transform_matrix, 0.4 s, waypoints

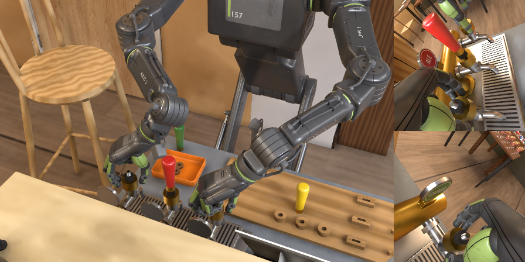R 628 -108 153, 0 0 -100, 42 -91 0, 41, tips 14 18 124, 24 74 126, 6 75 126, -10 41 62, -22 40 55. L 627 111 152, -1 -1 -100, -43 91 -1, 41, tips 16 -18 125, 24 -75 125, 6 -75 125, -10 -42 61, -22 -40 56. Base. Camera 1284 384 985, -69 -33 -65, -42 91 -2
right matrix: 0.909 0.418 0.002 0.628 0.418 -0.909 -0.003 -0.108 0.000 0.003 -1.000 0.153; gripper: 0.041; thumb: 0.014 0.018 0.124; index: 0.024 0.074 0.126; middle: 0.006 0.075 0.126; ring: -0.010 0.041 0.062; little: -0.022 0.040 0.055
left matrix: -0.905 -0.425 -0.009 0.627 -0.425 0.905 -0.012 0.111 0.013 -0.007 -1.000 0.152; gripper: 0.041; thumb: 0.016 -0.018 0.125; index: 0.024 -0.075 0.125; middle: 0.006 -0.075 0.125; ring: -0.010 -0.042 0.061; little: -0.022 -0.040 0.056
base: 0.000 0.000 0.000

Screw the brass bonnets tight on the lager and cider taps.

right matrix: 0.909 0.418 0.001 0.627 0.418 -0.909 -0.003 -0.109 0.000 0.003 -1.000 0.153; gripper: 0.040; thumb: 0.015 0.019 0.124; index: 0.024 0.075 0.126; middle: 0.006 0.074 0.125; ring: -0.010 0.041 0.066; little: -0.021 0.040 0.058
left matrix: -0.905 -0.425 -0.010 0.626 -0.425 0.905 -0.011 0.111 0.014 -0.006 -1.000 0.153; gripper: 0.040; thumb: 0.015 -0.019 0.125; index: 0.024 -0.074 0.125; middle: 0.006 -0.074 0.125; ring: -0.010 -0.040 0.066; little: -0.022 -0.040 0.059
